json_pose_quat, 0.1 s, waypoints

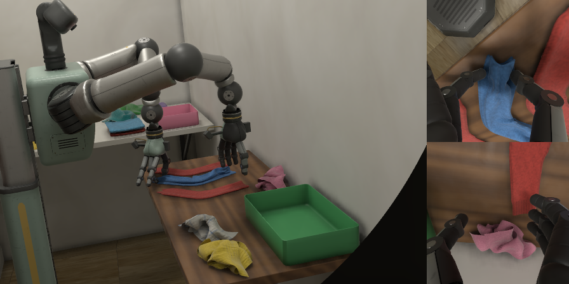R 545 -194 101, 0 0 -100, -11 99 0, 89, tips 0 -54 145, 23 53 146, 0 53 147, -23 53 147. L 347 79 18, 0 -1 -100, 72 70 0, 34, tips 0 27 145, 23 -99 132, 0 -25 146, -23 -102 129. Base. Camera -3 -1859 686, 27 92 -27, 95 -30 -9
{"right": {"position": [0.545, -0.194, 0.101], "rotation": [0.001, -0.056, 0.998, -0.001], "gripper": 0.089, "thumb": [0.000, -0.054, 0.145], "index": [0.023, 0.053, 0.146], "middle": [0.000, 0.053, 0.147], "ring": [-0.023, 0.053, 0.147]}, "left": {"position": [0.347, 0.079, 0.018], "rotation": [0.000, 0.389, 0.921, -0.003], "gripper": 0.034, "thumb": [0.000, 0.027, 0.145], "index": [0.023, -0.099, 0.132], "middle": [0.000, -0.025, 0.146], "ring": [-0.023, -0.102, 0.129]}, "base": [0.000, 0.000, 0.000]}

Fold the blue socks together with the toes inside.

{"right": {"position": [0.545, -0.193, 0.101], "rotation": [0.003, -0.056, 0.998, 0.000], "gripper": 0.090, "middle": [0.000, 0.052, 0.147], "ring": [-0.023, 0.052, 0.147]}, "left": {"position": [0.347, 0.080, 0.015], "rotation": [0.001, 0.393, 0.920, -0.003], "gripper": 0.014, "thumb": [0.000, 0.018, 0.143], "index": [0.023, -0.092, 0.137], "middle": [0.000, -0.013, 0.143], "ring": [-0.023, -0.094, 0.136]}}
